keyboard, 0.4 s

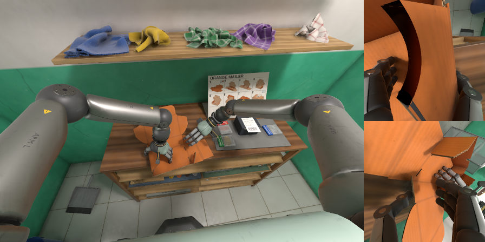R 43 637 432, -73 65 -24, -25 -57 -78, 47, tips 0 -33 145, 23 32 146, 0 32 147, -23 32 147. L -129 675 347, -18 98 2, -98 -18 7, 119, tips 0 69 145, 23 -67 147, 0 -67 147, -23 -67 147. Base. Head -7 48. Camera 1507, 0 74 67, 100 0 0

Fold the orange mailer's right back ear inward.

R> a26 r8 s23 x1 L> x2
